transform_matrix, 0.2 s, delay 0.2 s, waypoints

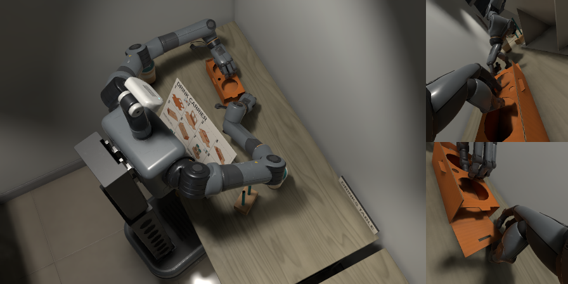R 548 42 20, 11 4 -99, 93 35 12, 18, tips 17 22 107, 26 69 109, 6 44 75, -13 40 67. L 582 218 64, -2 -38 -92, 7 92 -38, 15, tips 17 -29 124, 25 -63 125, 6 -58 121, -14 -63 121. Base. Camera -148 -685 1792, 24 35 -90, 77 -64 -4
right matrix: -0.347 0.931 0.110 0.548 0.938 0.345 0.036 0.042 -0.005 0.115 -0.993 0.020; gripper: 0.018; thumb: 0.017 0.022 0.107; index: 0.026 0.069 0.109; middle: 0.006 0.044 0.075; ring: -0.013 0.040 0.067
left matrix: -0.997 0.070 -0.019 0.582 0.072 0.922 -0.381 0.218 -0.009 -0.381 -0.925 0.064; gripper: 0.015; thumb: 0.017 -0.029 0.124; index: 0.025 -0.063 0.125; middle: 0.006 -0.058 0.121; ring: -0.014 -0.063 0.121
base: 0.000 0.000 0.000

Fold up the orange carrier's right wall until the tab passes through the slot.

right matrix: -0.346 0.932 0.108 0.551 0.938 0.344 0.040 0.051 0.000 0.115 -0.993 0.026; gripper: 0.004; thumb: 0.022 0.027 0.106; middle: 0.006 0.043 0.075; ring: -0.013 0.040 0.066
left matrix: -0.997 0.064 -0.030 0.580 0.071 0.924 -0.376 0.216 0.003 -0.378 -0.926 0.059; gripper: 0.012; thumb: 0.018 -0.035 0.123; index: 0.025 -0.064 0.125; middle: 0.006 -0.063 0.125
